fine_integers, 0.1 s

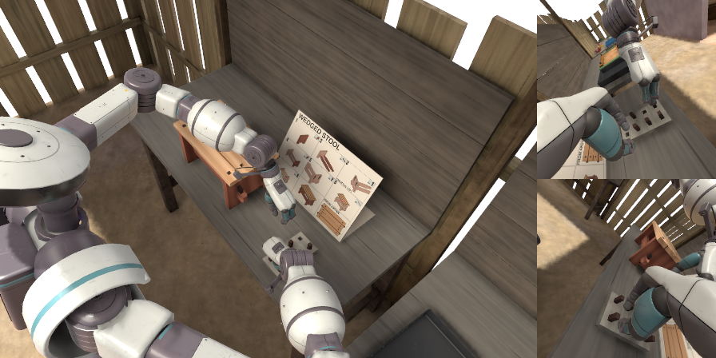R 525 -178 87, 23 -1 -97, 10 99 2, 9, tips 21 37 153, 23 79 155, 9 54 93. L 612 -66 144, 0 0 -100, -8 100 0, 9, tips 21 -37 153, 23 -79 155, 9 -54 93. Base. Camera 123 -634 1323, 37 48 -79, 79 -62 0
52536,-17834,8667,1487,29017,47,946,2112,3695,15314,2326,7916,15535,881,5447,9331,61150,-6552,14403,1182,-31351,15,934,2108,-3688,15334,2340,-7888,15477,876,-5436,9292,0,0,0

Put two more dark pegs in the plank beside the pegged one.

52507,-17822,8607,1490,29023,59,948,2058,3732,15336,2320,7926,15551,876,5375,9283,61574,-10571,11403,1216,-31421,59,935,2082,-3709,15296,2286,-7965,15525,875,-5437,9304,0,9,2
